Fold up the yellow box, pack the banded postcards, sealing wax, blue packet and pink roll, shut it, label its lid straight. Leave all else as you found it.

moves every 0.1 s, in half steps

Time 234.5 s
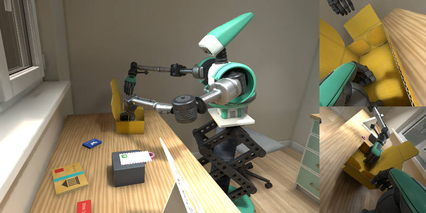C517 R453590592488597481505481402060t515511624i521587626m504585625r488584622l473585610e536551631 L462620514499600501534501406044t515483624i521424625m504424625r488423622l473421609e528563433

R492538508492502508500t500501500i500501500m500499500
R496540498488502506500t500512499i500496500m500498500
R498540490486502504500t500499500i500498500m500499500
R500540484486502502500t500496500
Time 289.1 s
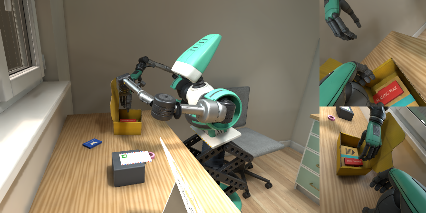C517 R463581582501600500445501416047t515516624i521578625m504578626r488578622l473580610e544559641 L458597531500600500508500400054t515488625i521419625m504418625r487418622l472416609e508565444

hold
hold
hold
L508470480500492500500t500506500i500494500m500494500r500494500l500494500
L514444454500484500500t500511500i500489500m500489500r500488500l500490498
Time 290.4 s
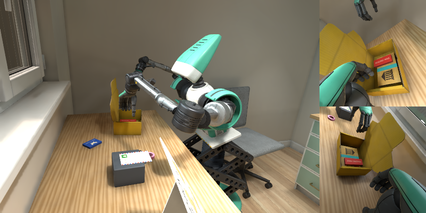C517 R463581582501600500445501416047t515516624i521578625m504578626r488578622l473580610e544559641 L467588490500600500546500411079t515500625i521406625m504406625r487406622l472405607e530562409

L502498392500472500500e565504451
L484504395499470497500e553506464
L464510401499468497500e534504479
L444516410498468499500
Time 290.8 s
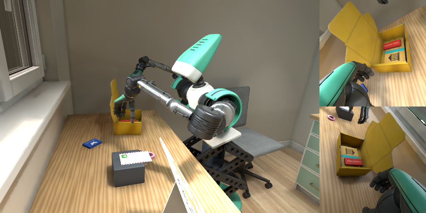C517 R463581582501600500445501416047t515516624i521578625m504578626r488578622l473580610e544559641 L464588469501600500564500423079t515500625i521406625m504406625r487406622l472406607e542563400

L427520423498470499500
L415524442500472500500
L404528471499476502500
L399530494497480501500e438496544
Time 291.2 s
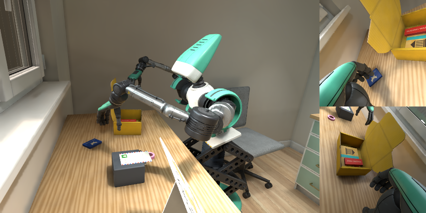C517 R463581582501600500445501416047t515516624i521578625m504578626r488578622l473580610e544559641 L448593456501600501578500437079t515500625i521406625m504406625r487406622l472406607e537565403

L397532514497484501500
L397530527499486502500
L408536547499490502500
L425536561499492504500
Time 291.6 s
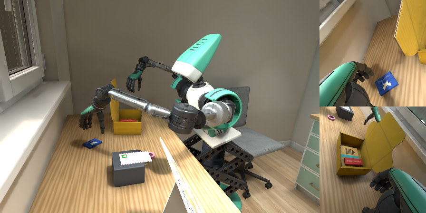C517 R463581582501600501445501416047t515516624i521578625m504578626r488578622l473580610e544559641 L428600460502600501584499445079t515500625i521406625m504406625r487406622l472406607e523565415

L456524549
L482508524499498502500
hold
hold
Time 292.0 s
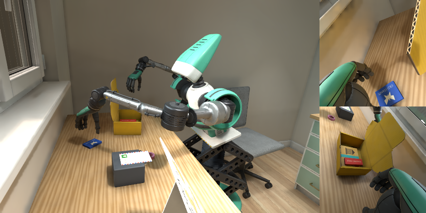C517 R463581582501600500445501416047t515516624i521578625m504578626r488578622l473580610e544559641 L422603466501600500585499447079t515500625i521406625m504406625r487406622l472406607e518566422

hold
hold
hold
L499498502
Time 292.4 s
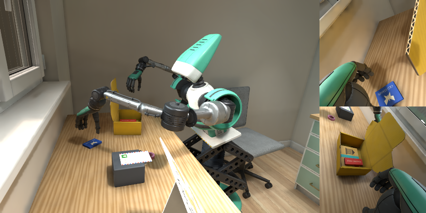C517 R463581582501600500445501416047t515516624i521578625m504578626r488578622l473580610e544559641 L422603467501600500585499447079t515500625i521406625m504406625r487406622l472406607e518566422

hold
hold
hold
L499536502
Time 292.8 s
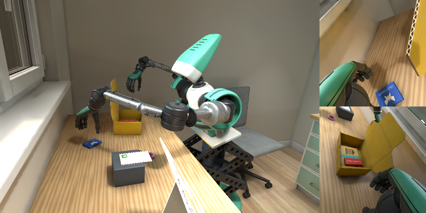C517 R463581582501600500445501416047t515516624i521578625m504578626r488578622l473580610e544559641 L422603467501600500585499447079t515500625i521406625m504406625r487406622l472406607e518566422

L499572502e502526492
L500584500e502530492
L501564498e502524494
L500546500
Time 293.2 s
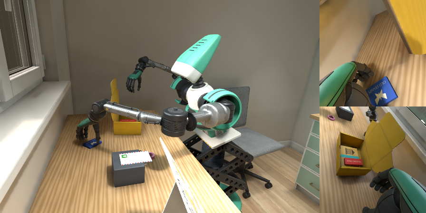C517 R463581582501600500445501416047t515516624i521578625m504578626r488578622l473580610e543559641 L421617467501600500585499447079t515500625i521406625m504406625r487406622l472406607e518572421

L502540501
L500524500
hold
hold
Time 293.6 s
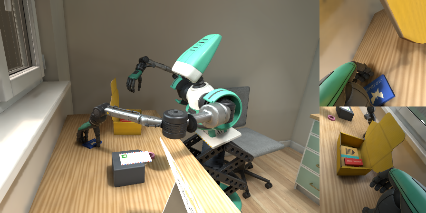C517 R464581582500600500445501416047t515516624i521578625m504578626r488578622l473580610e543559641 L421621467500600500585500447078t515500625i521406625m504407624r487406622l472406607e518574421

hold
Lt500496500i500506500m500506501r500505500l500505502
Lt500490500i500512500m500512501r500511500l500511502
Lt500489500i500512500m500513501r500512500l500512501
Lt500489500i500512500m501512501r500512500l500511500
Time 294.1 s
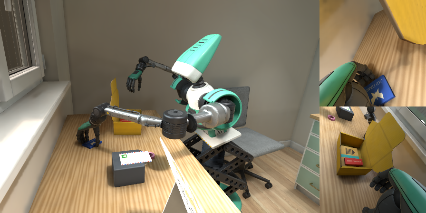C517 R463581582501600500445501416047t515516624i521578625m504578626r488578622l473580610e543559641 L421621467499600501585501447063t515493625i521417625m503413625r487416622l473417610e518574421

Lt500490500i500512500m501512500r500512500l500511500
Lt500490500i500512500m500512500r500512500l500511500
Lt500502500i500499500m500512500r500500499l500505500
Lt500499500i500502500m500499500r500502499l500499500
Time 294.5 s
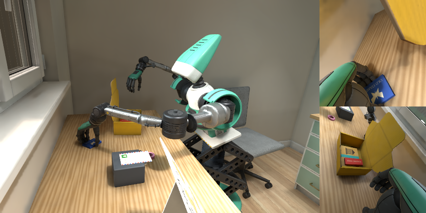C517 R463581582501600500445501416047t515516624i521578625m504578626r488578622l473580610e543559641 L421621467499600501585501447052t515491625i521423626m504424626r487424622l472429609e518574421

Lt500492499i500504499
Lt500485499i500507499m500499500r500501500
Lt500484498i500509498m500502499r500502500
Lt499484498i500511498m500505499
Ll500502500
hold
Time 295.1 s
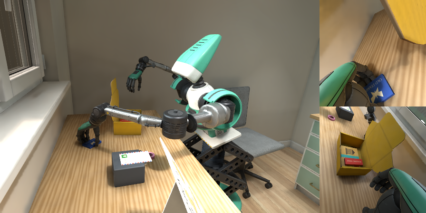C517 R463581582501600500445501416047t515516624i521578625m504578626r488578622l473580610e543559641 L421621467500600501585500447050t516488624i521423625m504423625r487424622l472427609e518574421

hold
L502476494
L505442489
L512408481500502500500
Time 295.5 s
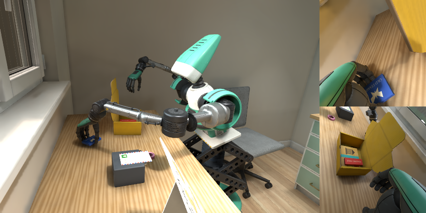C517 R463581582501600500445501416047t515516624i521578625m504578626r488578622l473580610e543559641 L422614466501600500585500447050t515488624i521424625m504424625r487424622l472428609e518572420

L528402471500506500500e522456477
L550410461500508500500
L570426457500512500500
L588448465501516498500
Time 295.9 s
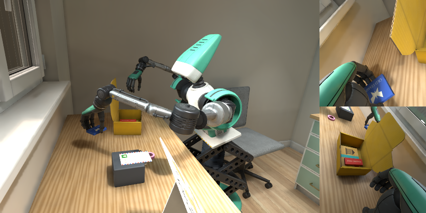C517 R463581582501600500445501416047t515516624i521578625m504578626r488578622l473580610e544559641 L433597458500600500581500442050t515488624i521424625m504424625r487424622l472428609e525565412

L599458476501518498500
L607468493501520498500
L608472510501524498500e564496457
L598478536501528498500e546492472
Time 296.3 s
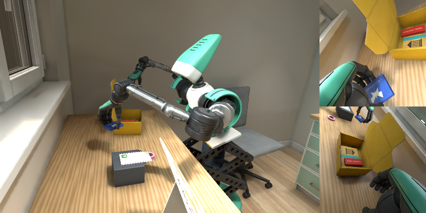C517 R463581582501600500445501416047t515516624i521578625m504578626r488578622l473580610e544559641 L454591458500600500572500430050t515488624i521424625m504424625r487424622l472428609e539565402

L586482562501530498500
L572486585501532498500
L558486595501534498500
L531490602501538498500i499510499r501503499
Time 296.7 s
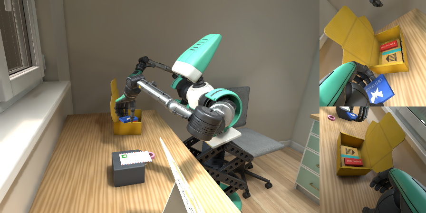C517 R463581582501600500445501416047t515516624i521578625m504578626r488578622l473580610e544559641 L468588474500600499554500416050t515488624i521424625m504424625r487424622l472428609e541564401

L505494604501540498500e436490545
L486500607501540498500
L475500607500538500500
L471506608500536500500
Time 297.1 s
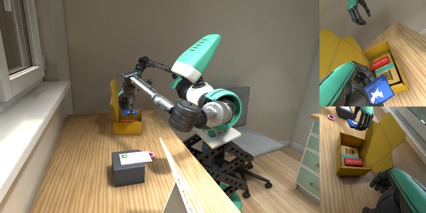C517 R463581582501600500445501416047t515516624i521578625m504578626r488578622l473580610e543559641 L465587493501600499532499405050t515488624i521424625m504424625r488425621l472428609e526562413

L471516606502534501500e430504585
L474538597502530501500e442512580
L477556581502526501500e456522568
L487544548499516502500e474520542
